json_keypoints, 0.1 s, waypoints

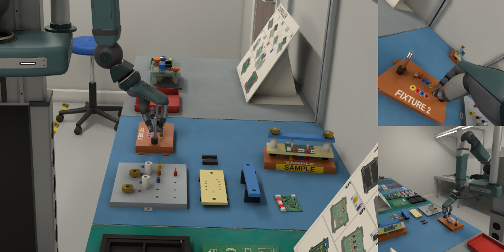R 138 434 52, 1 6 -100, 21 98 6, 0, tips 16 37 125, 16 56 126, 7 44 64. Base. Camera 1737 320 679, -93 12 -36, 11 99 4
{"arm": {"points": [137.1, 427.1, 172.0, 136.2, 424.1, 51.6, 140.4, 443.6, 52.7], "thumb": [15.8, 36.8, 124.7], "index": [16.3, 55.9, 125.5], "middle": [6.6, 44.3, 64.4]}, "base": [0.0, 0.0, 0.000]}

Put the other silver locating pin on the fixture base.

{"arm": {"points": [138.1, 427.5, 170.8, 137.2, 424.4, 50.4, 141.5, 443.9, 51.5], "thumb": [16.8, 42.6, 123.1], "index": [17.1, 50.5, 123.7], "middle": [6.6, 44.1, 65.6]}, "base": [-0.1, 0.0, 0.000]}
